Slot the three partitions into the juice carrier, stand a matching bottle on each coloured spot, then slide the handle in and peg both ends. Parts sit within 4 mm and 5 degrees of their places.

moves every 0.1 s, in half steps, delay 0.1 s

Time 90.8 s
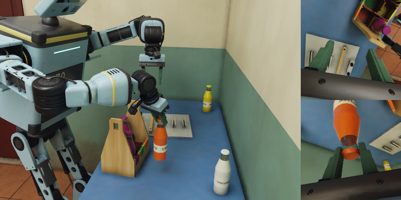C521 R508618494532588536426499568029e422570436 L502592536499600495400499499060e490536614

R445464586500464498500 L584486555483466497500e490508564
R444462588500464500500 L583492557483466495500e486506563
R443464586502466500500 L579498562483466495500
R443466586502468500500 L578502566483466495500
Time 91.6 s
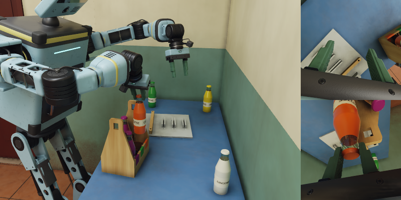C521 R485606528513588546404500528029e428566442 L537592563515595473414499450060e485543640

R498510500 L567514572486466488500
L565518574488466488500
L563520577488466488500
L562518579488466486500
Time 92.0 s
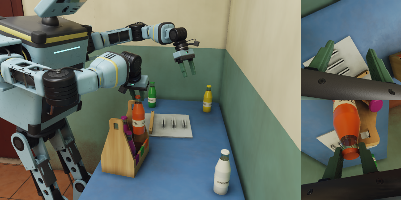C521 R484608529513588546404500528029e428566443 L551595579530590469429499429060e480548650

L560522579489466486500
L560524581489466484500e481514530
L558526584491466483500e482512525
L557526586491466483500e485516521
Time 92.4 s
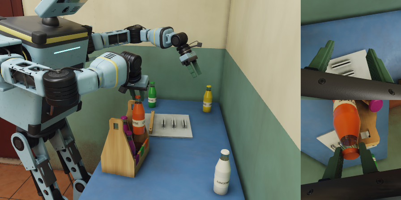C521 R484608529513588546404500528029e428566443 L565600597548583472450500414060e476552657

L557526588493466483500e487516516
L556532590495466483500e492516512
L554534592495466483500e497518507
L552534595495466483500e500518502
